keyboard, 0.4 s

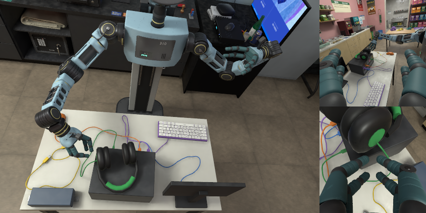R -170 908 349, 58 77 -27, -43 0 -90, 12, tips 18 -14 131, 19 15 131, -19 14 131, -19 -14 131. L 444 601 696, -91 7 -42, -40 14 90, 112, tips 19 66 131, 19 -66 131, -19 -66 131, -19 66 131. Base. Camera 1084, 14 82 56, 99 -17 0

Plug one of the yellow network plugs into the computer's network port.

R> d12 s1 x1
